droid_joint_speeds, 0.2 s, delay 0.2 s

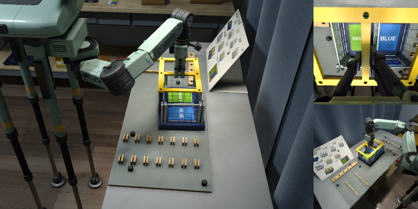R joints 59 108 -67 110 -64 104 55, 637 4 1010, 0 1 -100, 5 -100 -1, 17. Torso joints 609. Base. Camera 636 -1171 1767, -6 78 -62, 100 8 0

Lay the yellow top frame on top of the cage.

[0.03, -0.05, -0.05, -0.04, -0.08, 0.01, -0.15, 0.92, 0.000, 0.000, 0.000, 0.00]
